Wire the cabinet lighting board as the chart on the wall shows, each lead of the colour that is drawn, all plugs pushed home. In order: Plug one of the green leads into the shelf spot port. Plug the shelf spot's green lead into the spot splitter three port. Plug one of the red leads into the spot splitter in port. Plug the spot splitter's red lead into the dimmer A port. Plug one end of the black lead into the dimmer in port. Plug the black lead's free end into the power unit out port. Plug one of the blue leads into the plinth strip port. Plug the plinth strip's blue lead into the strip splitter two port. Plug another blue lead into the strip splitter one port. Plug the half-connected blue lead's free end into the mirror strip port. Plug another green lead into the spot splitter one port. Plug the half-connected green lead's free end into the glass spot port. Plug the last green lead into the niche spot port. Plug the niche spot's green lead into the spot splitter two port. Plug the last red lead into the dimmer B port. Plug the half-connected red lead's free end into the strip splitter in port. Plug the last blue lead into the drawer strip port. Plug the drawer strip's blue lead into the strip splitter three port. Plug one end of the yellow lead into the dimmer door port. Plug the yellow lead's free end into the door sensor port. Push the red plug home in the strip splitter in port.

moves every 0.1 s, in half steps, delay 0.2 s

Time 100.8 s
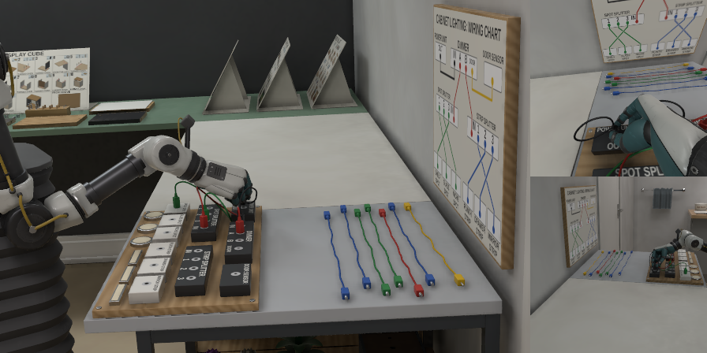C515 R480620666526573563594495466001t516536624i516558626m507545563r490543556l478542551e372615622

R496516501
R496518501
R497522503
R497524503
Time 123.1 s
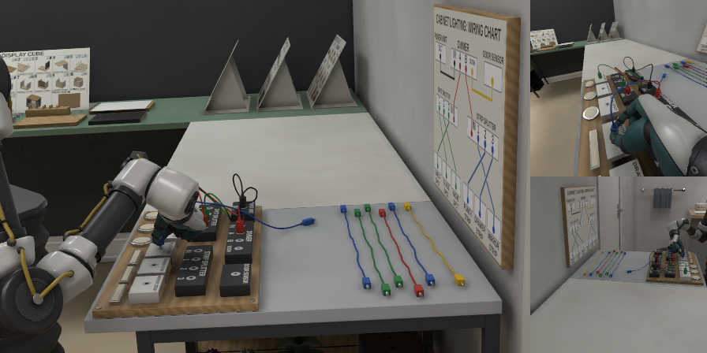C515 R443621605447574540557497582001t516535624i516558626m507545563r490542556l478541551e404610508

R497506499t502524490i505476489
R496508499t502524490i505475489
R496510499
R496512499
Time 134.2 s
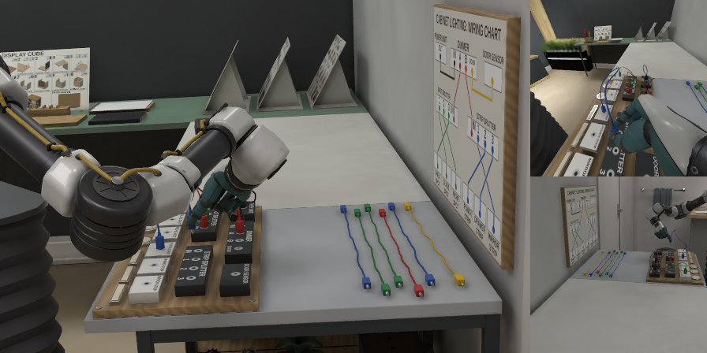C515 R462606579435576508509497600001t516535624i516557626m506545563r490543556l478541551e444573488

R500528500
R498510501t501510497i502488496
Rt500506498i501492498
Rm500500501r500500501l500500501
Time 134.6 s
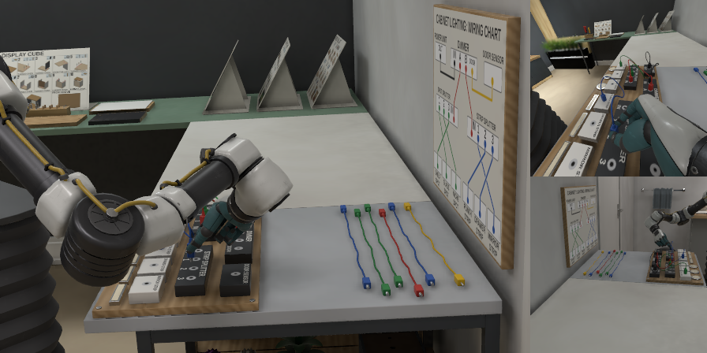C515 R461617578433574505508500600001t517535624i516558626m506545563r490543556l478541551e440583492

hold
Rm500500502
hold
hold
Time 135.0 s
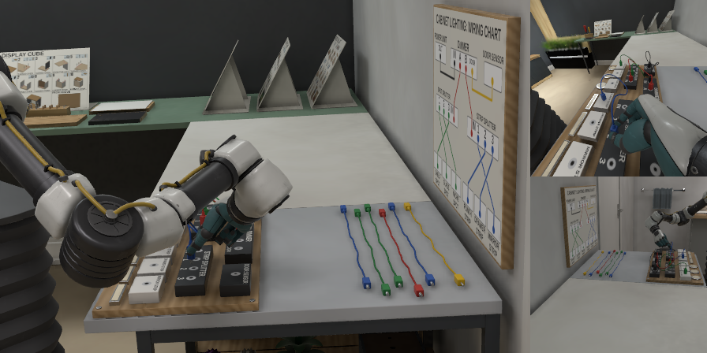C515 R461618578433574505508500600002t516534624i516558626m506545563r490543557l478541552e440583492

hold
hold
R500500500509500497500
R501502497517500494500
R501504497514500493500
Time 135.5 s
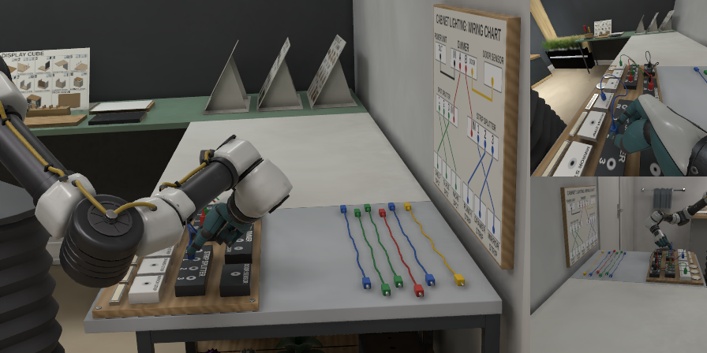C515 R461618578433574505508500600002t516534624i516558626m506545565r490543557l478542552e440583492

R497504499
R498504501502500499500
R498504501
R498504501
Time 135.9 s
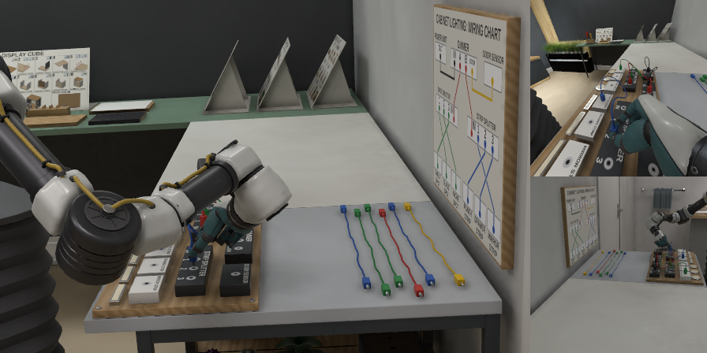C515 R462619577436576511507492599002t516534624i516558626m506545565r490543557l478542552e439580489

R498502501
R498504501
R498504501t500508498i502491497r500500501
R498504501t499507498i501492497
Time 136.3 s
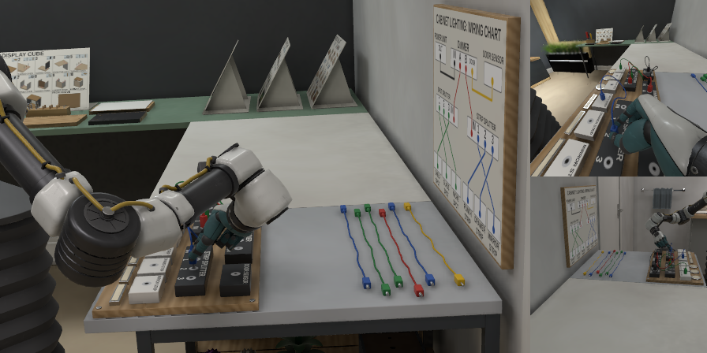C515 R462620577435575511507492599002t516534624i516558626m506545565r490543557l478542552e439581489

R498506501t499509498i501491497
Rt500511497i502489497m500500499r500500499
Rt500512496i502488496l501500499
Rt500513496i502486495m500500498r500500498
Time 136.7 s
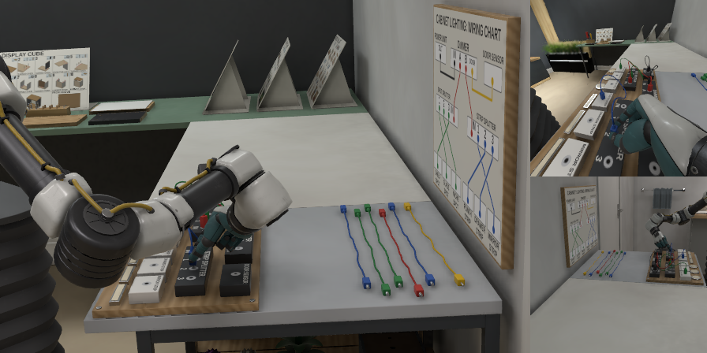C515 R462621577435575511507492599002t516534624i516557626m506545565r490543558l478541552e439582490

Rt500514495i502485494
Rt500515495i503484494r500501499
hold
hold
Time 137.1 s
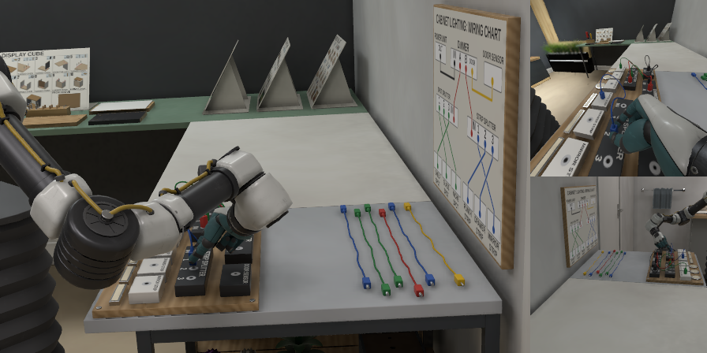C515 R462621577435575511507492599001t516535624i516557626m506545563r490542556l478541551e438582490

hold
hold
hold
R498502501t500518494i502482493
R497506499t502525490i504475489
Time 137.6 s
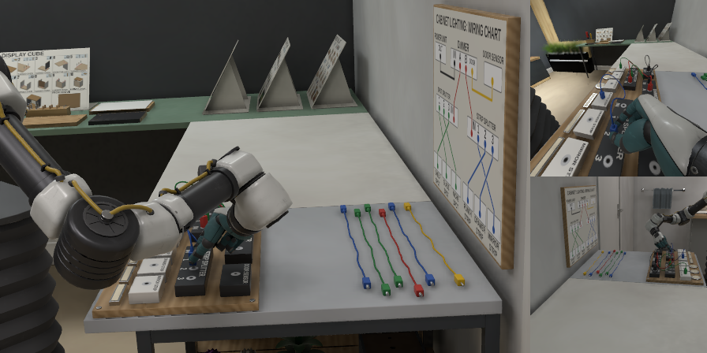C515 R462621577435575511507492599001t516535624i517557626m506545563r490543556l478541551e438582490

R497510499i505474488
R497512499
R497514499
R497516497
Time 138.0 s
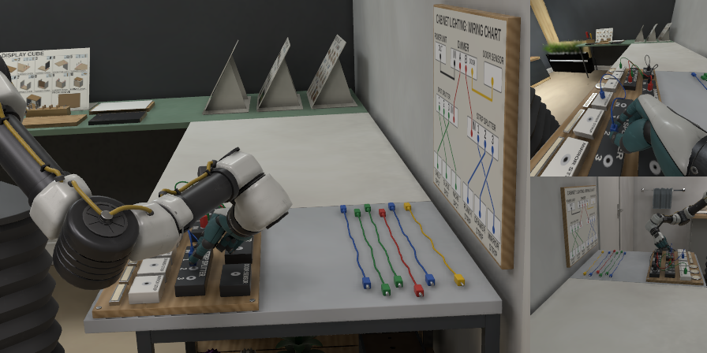C515 R462622577435575511507491599000t516536624i516557626m506545563r490543556l478541551e438583490

R497518497
R497518497
hold
R495512498t499524490
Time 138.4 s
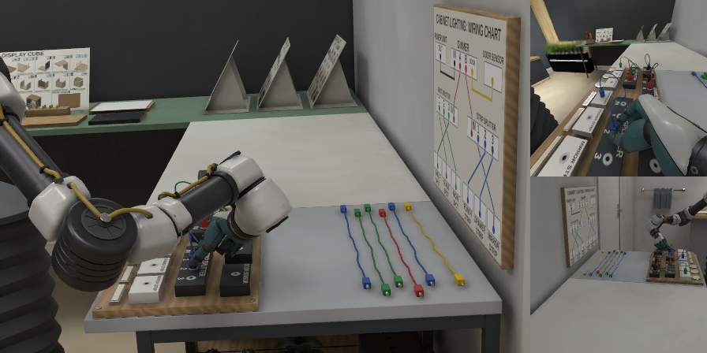C515 R462623577435575512508491599000t517536624i516557626m506545563r490543556l478541551e438584491

R496510495
hold
R499510496
hold
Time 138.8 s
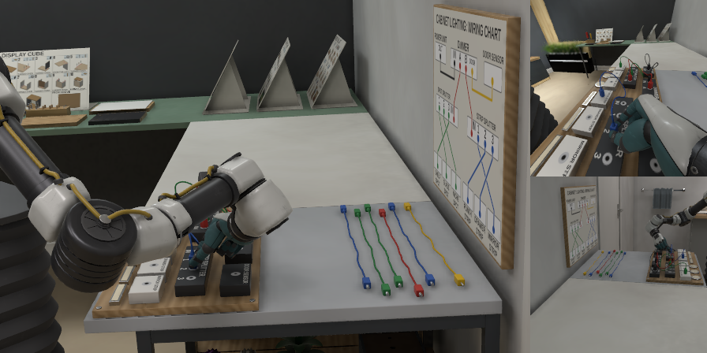C515 R462623577435575512508491599000t517537624i516558626m506545563r490543556l478541551e438584491

hold
R497510497t498523490i505472487
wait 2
R497502499t498512496i501485495
R496496501t499500500i499500500
Rt500498500i499502500
R498498501t500496500i500503500
